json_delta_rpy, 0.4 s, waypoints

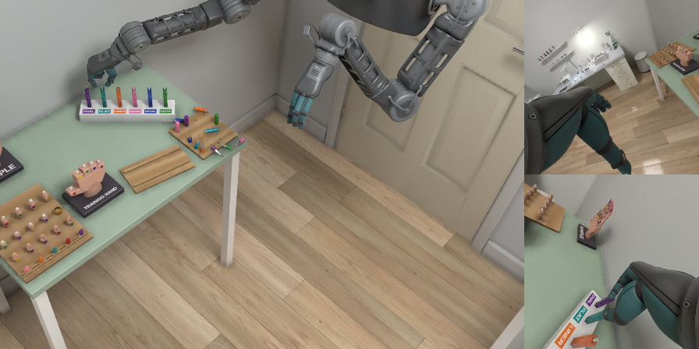R 514 -671 914, -9 -18 -98, 70 -71 7, 10, tips 15 29 124, 15 64 126, 7 44 74, -10 40 66. L 460 -3 1138, 0 0 -100, -100 0 0, 96, tips 15 12 123, 21 -106 124, 4 -106 125, -13 -107 122. Base. Camera 1614 468 2301, -58 -29 -76, -51 85 7

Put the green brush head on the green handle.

{"right": {"position": {"x": -40.2, "y": 144.0, "z": 3.4}, "rotation": {"roll": 6.0, "pitch": -4.1, "yaw": 21.1}, "index": {"index_x": -0.4, "index_y": 0.2, "index_z": 0.1}, "middle": {"middle_x": 0.0, "middle_y": -0.1, "middle_z": 0.0}, "ring": {"ring_x": 0.0, "ring_y": 0.0, "ring_z": 0.1}}, "left": {"position": {"x": -0.1, "y": 0.2, "z": -0.1}}}
